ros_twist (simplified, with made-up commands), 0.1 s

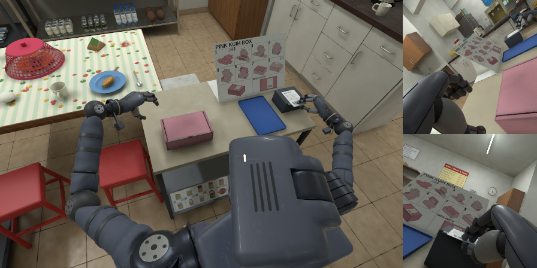R 529 -575 860, 78 32 -54, 57 -1 82, 2, tips 15 38 124, 21 53 126, 4 58 126, -13 58 122, -28 53 109. L 644 151 944, 20 -46 -87, -34 80 -50, 65, tips 15 -7 124, 21 -86 125, 4 -87 125, -12 -88 122, -28 -90 109. Base. Camera 2 169 1596, 56 -22 -80, -34 -94 3

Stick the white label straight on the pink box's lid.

right_twist: {linear: {x: 0.000, y: 0.000, z: 0.000}, angular: {x: 0.00, y: 0.00, z: 0.00}}
right_gripper: {position: 0.000}
right_thumb: {thumb_x: -0.008, thumb_y: -0.011, thumb_z: 0.012}
right_index: {index_x: 0.000, index_y: 0.000, index_z: 0.000}
right_middle: {middle_x: 0.000, middle_y: -0.010, middle_z: 0.008}
right_ring: {ring_x: 0.000, ring_y: 0.000, ring_z: 0.000}
right_little: {little_x: 0.000, little_y: 0.000, little_z: 0.000}
left_twist: {linear: {x: 0.000, y: 0.000, z: 0.000}, angular: {x: 0.00, y: 0.00, z: 0.00}}
left_gripper: {position: 0.065}
left_thumb: {thumb_x: 0.000, thumb_y: 0.000, thumb_z: 0.000}
left_index: {index_x: 0.000, index_y: 0.000, index_z: 0.000}
left_middle: {middle_x: 0.000, middle_y: 0.000, middle_z: 0.000}
left_ring: {ring_x: 0.000, ring_y: 0.000, ring_z: 0.000}
left_little: {little_x: 0.000, little_y: 0.000, little_z: 0.000}
cmd_vel: {linear: {x: 0.000, y: 0.000}, angular: {z: 0.00}}
